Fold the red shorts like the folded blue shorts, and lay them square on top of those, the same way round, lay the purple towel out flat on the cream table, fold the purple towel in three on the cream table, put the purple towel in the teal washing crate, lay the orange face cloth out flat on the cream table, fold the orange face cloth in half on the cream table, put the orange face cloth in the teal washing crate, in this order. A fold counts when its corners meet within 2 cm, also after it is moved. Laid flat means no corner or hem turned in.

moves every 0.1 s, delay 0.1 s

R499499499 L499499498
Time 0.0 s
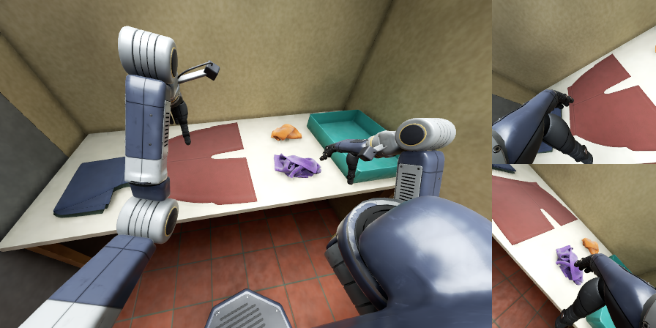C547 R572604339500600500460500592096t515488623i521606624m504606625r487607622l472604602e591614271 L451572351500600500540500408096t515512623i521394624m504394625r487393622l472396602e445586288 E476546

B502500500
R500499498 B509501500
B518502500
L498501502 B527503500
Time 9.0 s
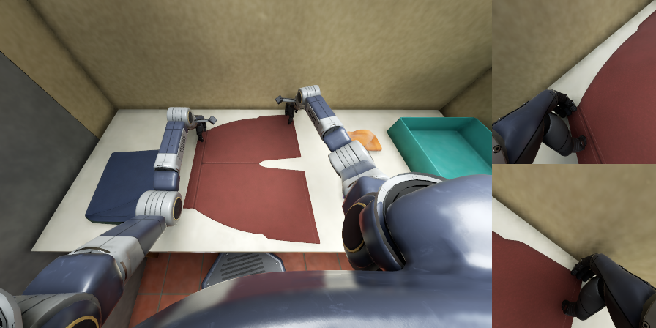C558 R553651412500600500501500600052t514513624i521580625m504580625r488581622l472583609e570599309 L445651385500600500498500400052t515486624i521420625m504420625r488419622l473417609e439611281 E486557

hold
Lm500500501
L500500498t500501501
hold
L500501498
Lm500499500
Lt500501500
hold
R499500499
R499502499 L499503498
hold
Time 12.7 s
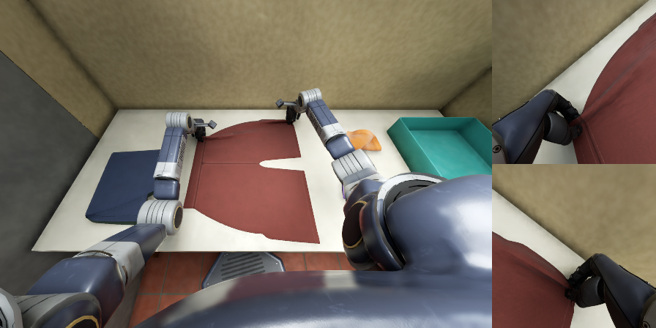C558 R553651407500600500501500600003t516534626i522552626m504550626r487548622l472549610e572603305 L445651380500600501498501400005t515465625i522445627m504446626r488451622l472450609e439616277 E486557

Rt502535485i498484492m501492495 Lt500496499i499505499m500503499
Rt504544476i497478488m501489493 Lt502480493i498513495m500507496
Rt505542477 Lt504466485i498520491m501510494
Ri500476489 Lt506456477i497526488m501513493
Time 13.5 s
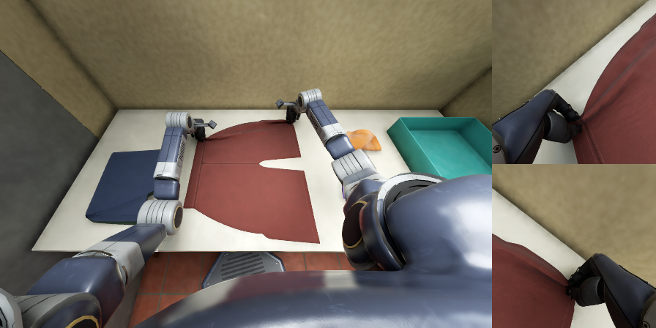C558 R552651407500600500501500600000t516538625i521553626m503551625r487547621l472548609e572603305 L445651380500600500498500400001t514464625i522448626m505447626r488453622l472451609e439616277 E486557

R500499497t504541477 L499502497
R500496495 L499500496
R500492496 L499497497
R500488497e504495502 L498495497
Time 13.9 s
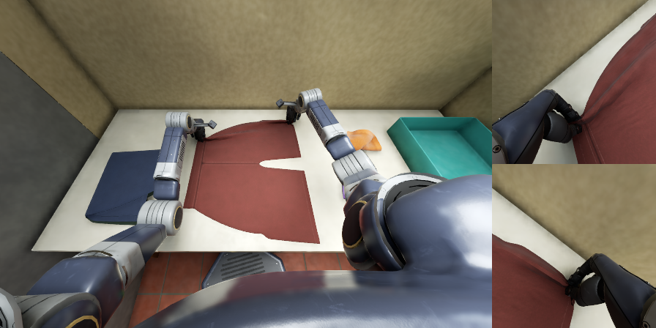C558 R553650406500600500501500600000t517538625i521553626m509551626r487547621l472548609e573604304 L445651379500600500498500400001t514464625i522448626m505447627r488453622l472451609e439616276 E486557

R499483498 L498492498
R499481497 L499490498
R500478496 L499487498
R500476495 L499486497
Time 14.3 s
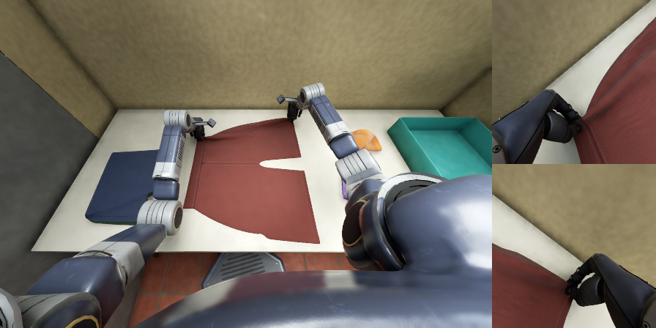C558 R553643405500600500501500600000t517538625i521553626m508551626r487547621l472548609e575602304 L445647378500600500498500400001t514464625i522448626m505447627r488453622l472451609e439615277 E486557

R499475494 L499486496
R499475493 L499487495
R500475492 L499487495
R500476491 L499487495
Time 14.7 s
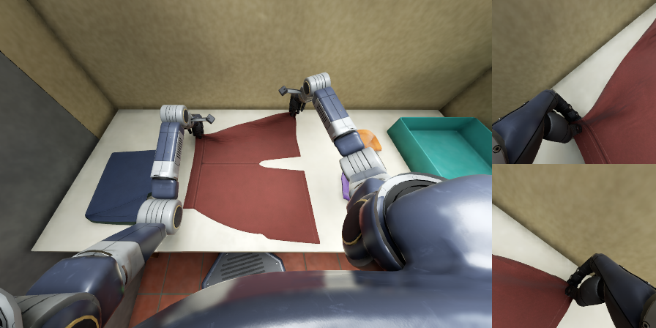C558 R553632403500600500501500600000t517538625i521553626m508551626r487547621l472548609e578600304 L445642377500600500498500400001t514464625i522448626m505447627r488453622l472451609e439615277 E486557

R499477490e507493501 L499487494
R499477489 L499488493
R500477488 L499488493
R499477487 L499488493
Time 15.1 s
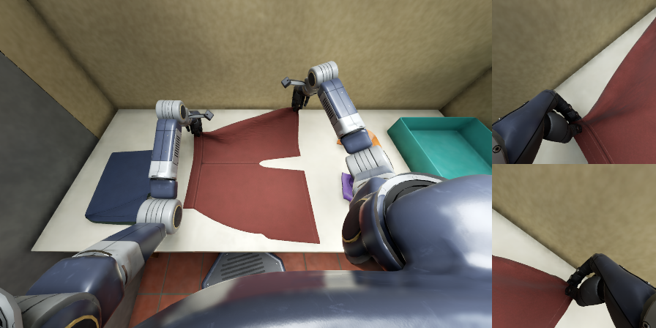C558 R552622399500600500501500600000t517538625i521553626m508551626r487547621l472548609e581598304 L445636375500600500498500400001t514464625i522448626m505447627r488453622l472451609e438615277 E486557

R499480487 L499489493
R499483488 L499491493
R500486490 L499493493
R500488491 L499493494
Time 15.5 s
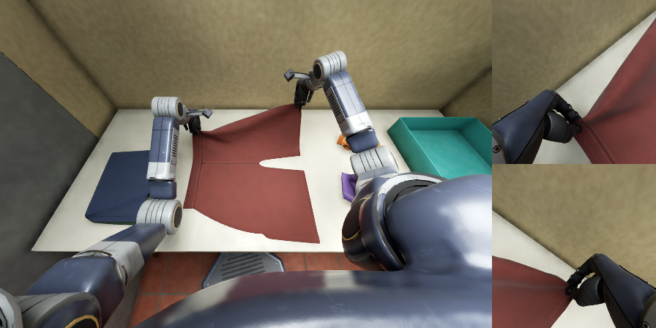C558 R552614393500600500501500600000t517538625i521553626m508551626r487547621l472548609e582597303 L445632372500600500498500400001t514464625i522448626m505447627r488453622l472451609e438616277 E486557

R500491493 L500494496
R499493495 L500496497
R499496496
L499499498
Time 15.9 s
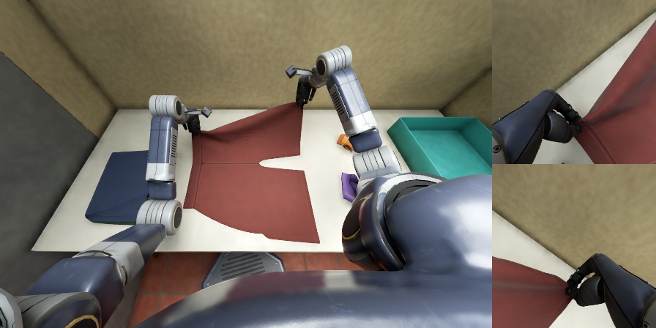C558 R552611391500600500501500600000t517538625i521553626m508551626r487547621l472548609e583596303 L445630371500600500498500400001t514464625i522448626m505447627r488453622l472451609e438616277 E486557

hold
hold
L499499499
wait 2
L499498499
hold
L499499499
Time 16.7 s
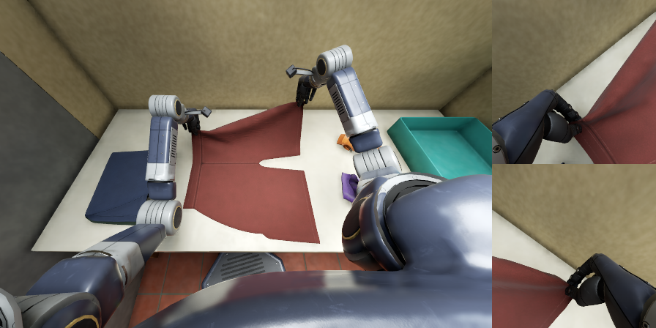C558 R552611391500600500501500600000t517538625i521553626m508551626r487547621l472548609e583596303 L445630371500600500498500400001t514464625i522448626m505447627r488453622l472451609e438616277 E486557

hold
hold
R499496496501500500500 L499498498
R499492493 L499496496
R500490491501500500500 L499494494501500500500
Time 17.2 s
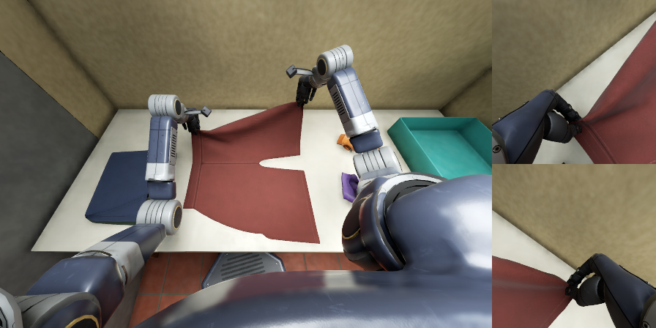C558 R552610390500600501501499600000t517538625i521553626m508551626r487547621l472548609e584597302 L445629370500600500498500400001t514464625i522448626m505447627r488453622l472451609e438616277 E486557

R500488488502500500500 L499494493
R500485484503500500500e508499494 L499493491501500500500
R500483481503500500500 L499491489
R499481477503500500500 L499490487502500500500
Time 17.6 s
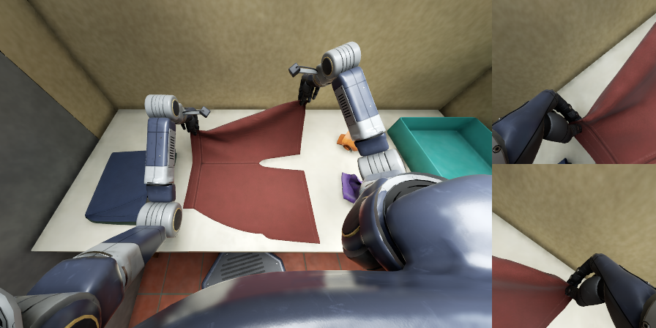C558 R552604384500600505501495600000t517538625i521553626m508551626r487547621l472548609e587597300 L445626367500600502498502400001t514464625i522448626m505447627r488453622l472451609e438617275 E486557

R499480474504500500500 L499489485
R500481472504500500500 L499489484501500499500
R499483471503500500500 L500491484501500499500
R499485470503500500500 L500492484502500500500
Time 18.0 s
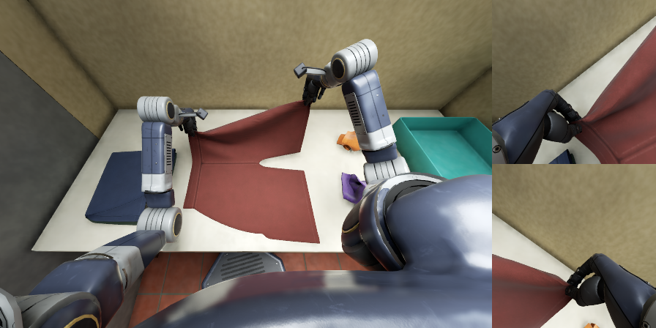C558 R552596373500599511501489599000t517538625i521553626m508551626r487547621l472548609e589599295 L445622361501600504499504400001t514464625i522448626m505447627r488453622l472451609e438619272 E486557

R500486469504500500500 L499492483
R500488468504500500500e507504488 L499493482501500500500
R499490468503500500500 L499494482502500500500
R499491467503500500500 L499496482
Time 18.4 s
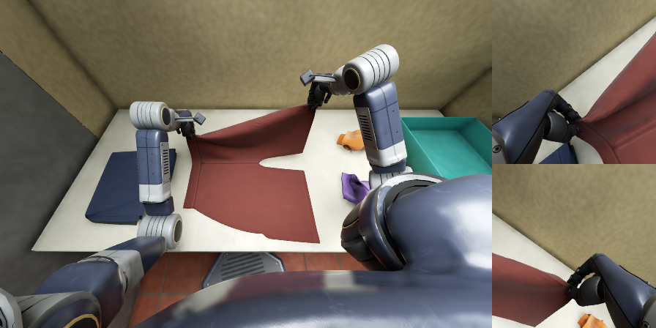C558 R552591359500599517502483599000t517538625i521553626m508551626r487547621l472548609e592602290 L445619354500600507499507400001t514463625i522448626m505447627r488453622l472451609e438622268 E486557

R499493467503500500500 L499497483501500500500
R499495470503500500500 L499497484501500500500
R500497474503500500500 L499498485501500500500
R500498478502500500500 L499499488501501500500
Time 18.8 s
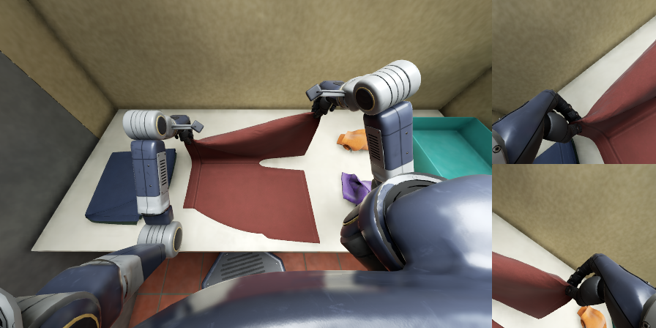C558 R552589347500597522502478597000t517538625i521553626m508551626r487547621l472548609e592606284 L444618347500600509499509400001t514463625i522448626m505447627r488453622l472451609e438625264 E486557

R499499482502500500500e503503490 L499500490
R499499487e505500491 L499499492501500500500
R499499490501500500500e505498493 L499500494
Re504499496
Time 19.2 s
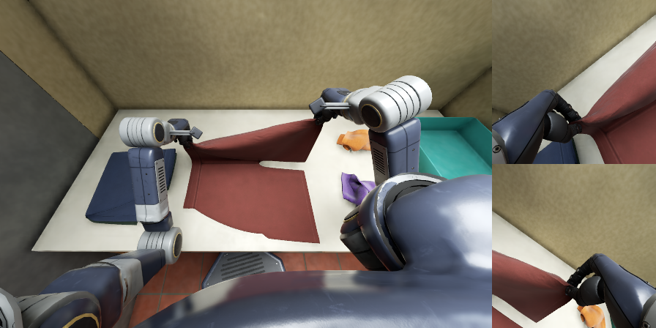C558 R551589341500597525502475597000t517538625i521553626m508551626r487547621l472548609e594607280 L444618344500599510498510401001t514463625i522448626m505447627r488453622l472451609e438626261 E486557

hold
R500499499 L499499499
hold
hold
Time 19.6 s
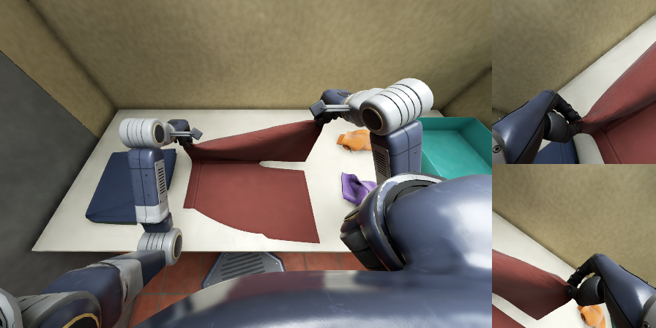C558 R552589341500597525502475597000t517538625i521553626m508551626r487547621l472548609e594606279 L444618344500599510498510401001t514463625i522448626m505446627r488453622l472451609e438626261 E486557

hold
hold
hold
R499499500 B499500500
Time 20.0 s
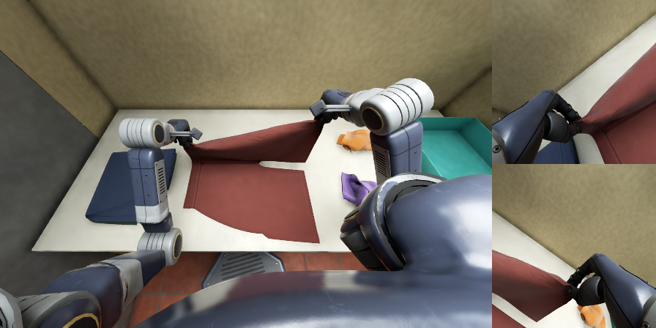C558 R552589341500597525502475597000t517538625i521553626m508551626r487547621l472548609e594606279 L444618344500599510498510401001t514463625i522448626m505446627r488453622l472451609e438626261 E486557

R498499501 L498499500 B498500499
R496499502500499500500 L497499501500499500500 B497500498
R495499503 L495499502 B496500496
R495499505500499500500 L494499502500499500500 B495500495
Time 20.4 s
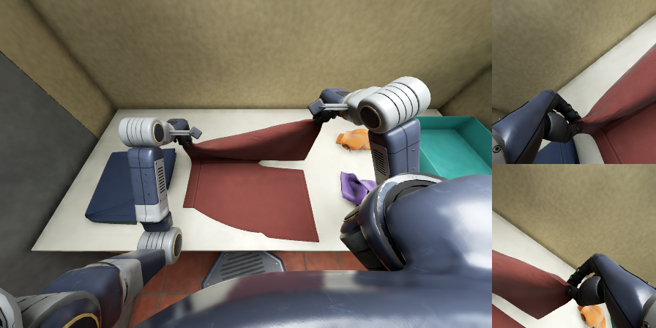C558 R550589342500597525501475597000t517538625i521553626m508551626r487547621l472548609e594606281 L443618345500600510499510400001t514463625i522448626m505446627r488453622l472451609e438626262 E486557

R494499507 L493499503 B493500495
R492499509500499500500 L492500504500499500500 B492500494
R491499510500498500500 L491500504500498500500 B491500493
R490498511501498500500 L490499505501498500500 B490501492
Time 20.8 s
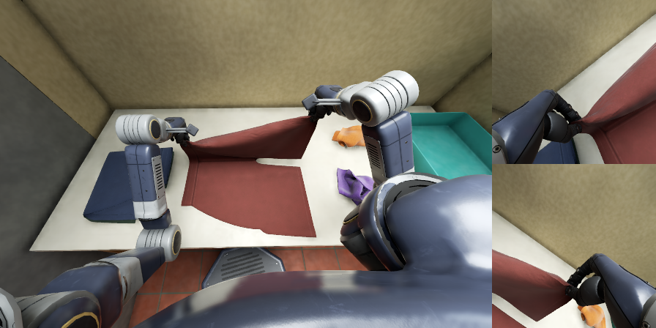C558 R547589347500597524499476597000t517538625i521553626m508551626r487547621l472548609e593605285 L440618347500600509501509400001t514463625i522448626m505447627r488453622l472451609e437625263 E486557

R489499512501498500500 L489499506501498500500 B489501491
R488499513 L487499506500498500500 B488500490
R487499515500498500500 L487499507500498500500 B487500490
R487499515500498500500 L487499508500498500500 B486501489
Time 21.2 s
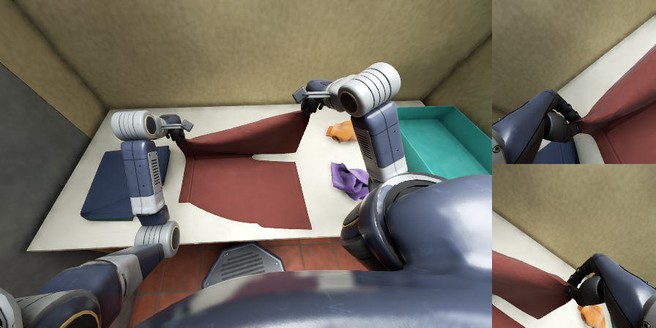C558 R542589353499597524496476597000t517538625i521553626m508551626r487547621l472548609e591603290 L435618350500600510504510401001t514463625i522448626m505446627r488453622l472451609e436624265 E486557

R486499515501498500500e496493513 L486499508500498500500 B485501488
R484498516501497500500e496492513 L485499507501497500500 B485500488
R484498517500497500500 L484499507501497500500 B485500488
R484499518500498500500 L484499508500498501500 B484501488
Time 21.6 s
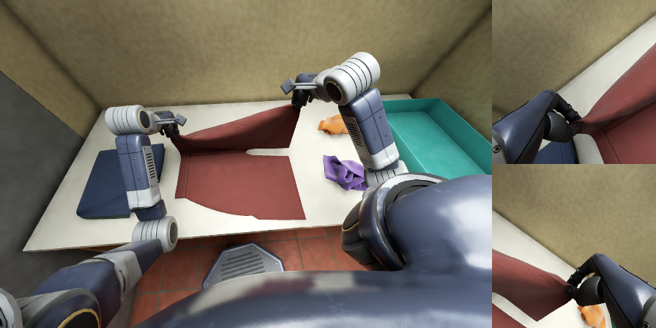C558 R536589362498597524492476597000t517538625i521553626m508551626r487547621l472548609e588599296 L429618355500599510508510401001t514463625i522448626m505446627r488453622l472451609e434622268 E486557

R484500518501498500500 L484500509500498500500 B484501487
R483498517501497500500 L483499508500497500500 B484501487
R483498516501497500500 L483499507500497500500 B483500487
R483499517500498500500 L484499507501497500500 B483500487
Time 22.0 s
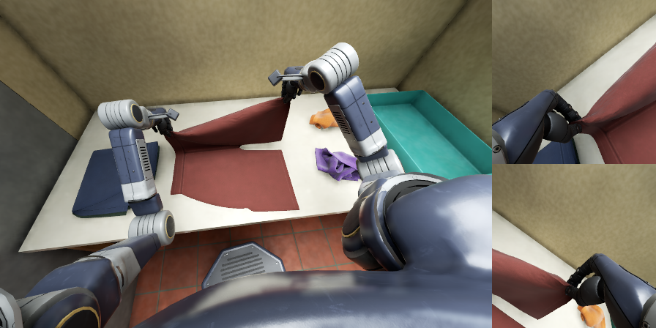C558 R529589370497597524488476596000t517538625i521553626m508551626r487547621l472548609e584597302 L422618359499600509512509401001t514463625i522448626m505446627r488453622l472451609e433620271 E486557

R483499516500498500500 L485499507501497501500 B484501487
R483499516501497501500e492492511 L484499507500497501500 B485501488
R482499516501497501500 L483500507500498500500 B485501488
R483499515501498500500 L484499507501498500500 B485500488
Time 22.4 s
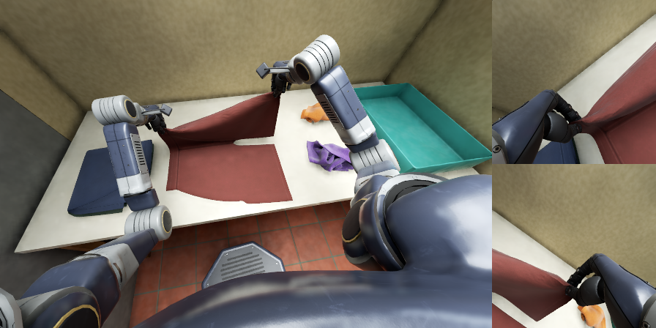C558 R521589378496597524485476596000t517538625i521553626m508551626r487547621l472548609e580593307 L415618363498600510515510402001t514463625i522448626m505446627r488453622l472451609e430618273 E486557

R485499514500498500500 L485499506500498500500 B485500488
R486498513500498500500 L486499505500498500500 B486500489
R486498512501498500500 L488499504501498500500 B487501490
R486499511501498500500 L488499504500498500500 B488501491
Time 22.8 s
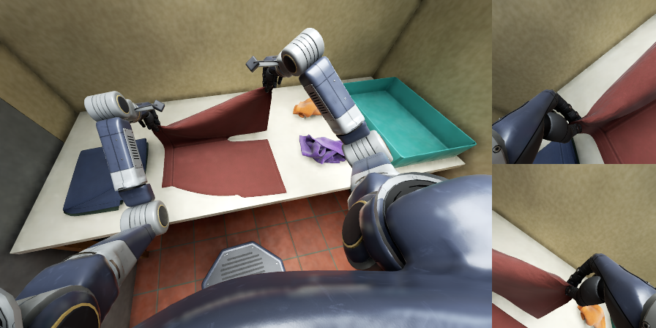C558 R514589385495597524482475595000t517538625i521553626m508551626r487547621l472548609e575591312 L409618366498599510519510402001t514463625i522448626m505446627r488453622l472451609e428616275 E486557

R487499510500498500500 L488499504500498500500 B489500491
R488499509 L489499504500498500500 B490500492
R491499508501499500500 L491500503 B491500493
R492499506501499500500 L492499502501499500500 B492500494
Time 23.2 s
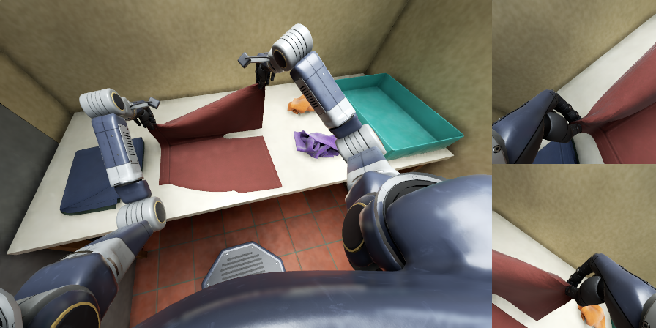C558 R509589390495597524479475595000t517538625i521553626m508551626r487547621l472548609e571589315 L404618368498600509521510403001t514463625i522448626m505446627r488453622l472451609e427614277 E486557

R492499505500499500500 L493499501501498500500 B493500495
R494499504500499500500 L494499501 B495501496
R496499503 L495499501 B496501497
R496499502 B497500498
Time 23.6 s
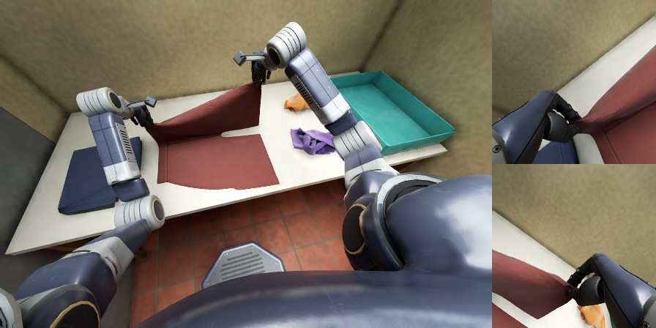C558 R506589392495597524478476595000t517538625i521553626m508551626r487547621l472548609e569588316 L402618369498599510523510403001t514463625i522448626m505446627r488453622l472451609e426613278 E486557

hold
L500499499
hold
R500499499
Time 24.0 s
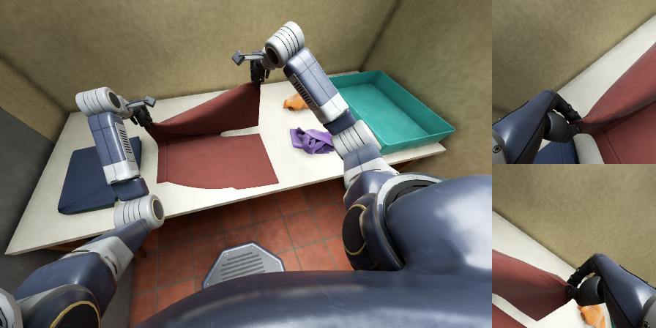C558 R506589392495597524478475594000t517538625i521553626m508551626r487547621l472548609e569588316 L402618369498599510523510403001t514463625i522448626m505446627r488453622l472451609e426613278 E486557

hold
hold
hold
hold
